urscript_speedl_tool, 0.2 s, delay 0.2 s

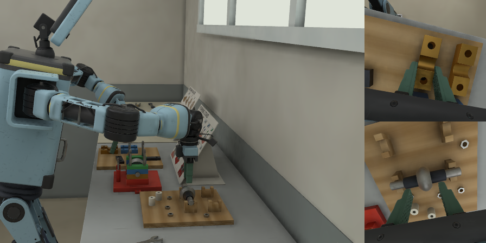R 34 527 1482, 0 100 -1, 14 -1 -99, 47. L -329 616 2097, -32 94 -4, -14 0 99, 28. Base. Camera 648, 1 22 98, 100 -3 0

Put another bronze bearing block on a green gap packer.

speedl(in_tool([0.000, 0.000, 0.000, 0.00, 0.00, 0.00]), a=5) # right
rq_move(146) # right
speedl(in_tool([0.030, -0.010, -0.103, 0.00, 0.00, 0.00]), a=5) # left
rq_move(217) # left
set_base([0.000, 0.000, 0.00])
